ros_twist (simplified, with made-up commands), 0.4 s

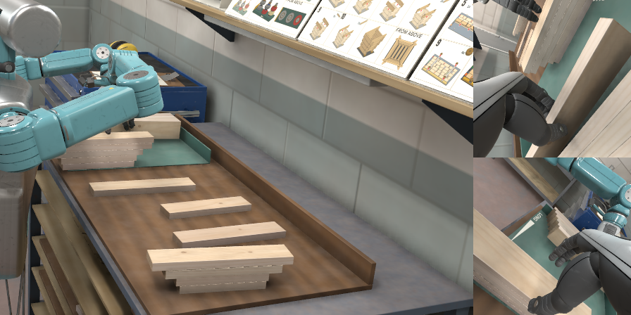R 404 233 134, 0 0 -100, -1 100 0, 68, tips 15 5 124, 21 89 126, 4 88 126. L 528 422 77, 36 0 -93, 1 100 1, 12, tips 16 -30 124, 21 -57 125, 4 -57 126. Base. Camera -123 -1660 696, 43 85 -31, 90 -42 10

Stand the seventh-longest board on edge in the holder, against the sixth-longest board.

right_twist: {linear: {x: 0.035, y: 0.000, z: -0.065}, angular: {x: 0.00, y: 0.00, z: 0.00}}
right_gripper: {position: 0.068}
right_thumb: {thumb_x: 0.000, thumb_y: 0.000, thumb_z: 0.000}
right_index: {index_x: 0.000, index_y: 0.000, index_z: 0.000}
right_middle: {middle_x: 0.000, middle_y: 0.000, middle_z: 0.000}
left_twist: {linear: {x: 0.026, y: 0.003, z: -0.033}, angular: {x: 0.02, y: -0.08, z: -0.05}}
left_gripper: {position: 0.001}
left_thumb: {thumb_x: 0.000, thumb_y: 0.000, thumb_z: 0.000}
left_index: {index_x: 0.000, index_y: 0.000, index_z: 0.000}
left_middle: {middle_x: 0.000, middle_y: 0.000, middle_z: 0.000}
cmd_vel: {linear: {x: 0.000, y: 0.000}, angular: {z: 0.000}}
